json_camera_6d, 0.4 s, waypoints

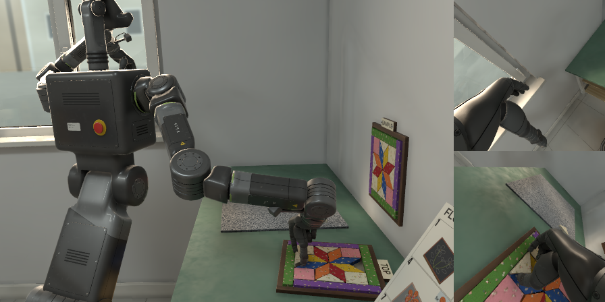R 190 272 966, 4 97 23, -12 -23 97, 32, tips 15 12 124, 15 75 125, 7 44 71, -10 40 63, -21 39 56. L -426 -306 1580, 5 97 23, -39 23 -89, 96, tips 15 12 123, 21 -106 124, 4 -106 125, -13 -107 122, -28 -104 102. Base. Camera 527, -4 -97 -23
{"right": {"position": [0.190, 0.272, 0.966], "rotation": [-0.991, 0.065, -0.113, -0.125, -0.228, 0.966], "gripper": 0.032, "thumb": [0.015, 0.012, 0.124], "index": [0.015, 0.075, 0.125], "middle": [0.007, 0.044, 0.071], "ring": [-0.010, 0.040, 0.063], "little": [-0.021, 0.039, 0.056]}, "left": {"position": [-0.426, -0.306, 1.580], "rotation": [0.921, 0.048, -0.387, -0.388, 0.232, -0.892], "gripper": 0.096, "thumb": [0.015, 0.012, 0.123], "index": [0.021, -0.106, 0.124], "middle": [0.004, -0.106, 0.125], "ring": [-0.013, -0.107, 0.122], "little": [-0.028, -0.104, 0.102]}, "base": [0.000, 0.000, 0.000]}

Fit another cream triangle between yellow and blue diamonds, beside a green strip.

{"right": {"position": [0.191, 0.273, 0.969], "rotation": [-0.992, 0.063, -0.114, -0.125, -0.229, 0.965], "gripper": 0.031, "thumb": [0.015, 0.012, 0.124], "index": [0.015, 0.075, 0.125], "middle": [0.007, 0.044, 0.070], "ring": [-0.010, 0.040, 0.063], "little": [-0.021, 0.039, 0.056]}, "left": {"position": [-0.426, -0.306, 1.580], "rotation": [0.921, 0.047, -0.388, -0.388, 0.232, -0.892], "gripper": 0.096, "thumb": [0.015, 0.012, 0.123], "index": [0.021, -0.106, 0.124], "middle": [0.004, -0.106, 0.125], "ring": [-0.013, -0.107, 0.122], "little": [-0.028, -0.104, 0.102]}, "base": [0.000, 0.000, 0.000]}
